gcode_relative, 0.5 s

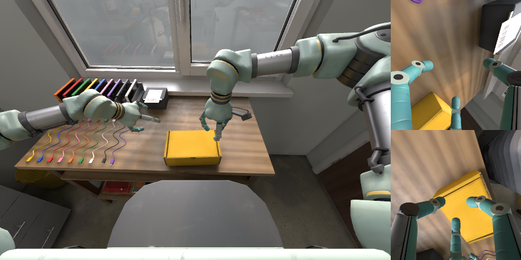R 452 -74 127, 0 0 -100, -53 85 0, 44, tips 0 -30 147, 26 15 146, -26 15 146. L 561 217 80, 52 -38 -77, 85 30 43, 97, tips 0 61 147, 46 -27 147, -48 -28 147. Base. Head 0 49. Camera 104 1 536, 65 0 -76, 0 -100 0

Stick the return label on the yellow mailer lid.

T1 G91 G1 X0.0 Y0.0 Z0.0 A0.0 B0.0 C0.0 S44.5
T2 G91 G1 X41.0 Y8.3 Z6.2 A15.7 B-18.2 C-17.2 S63.9
T2 M100 (thumb) 0.0 -13.0 0.0
T2 M100 (index) -15.4 9.1 0.1
T2 M100 (middle) 17.0 10.0 0.0
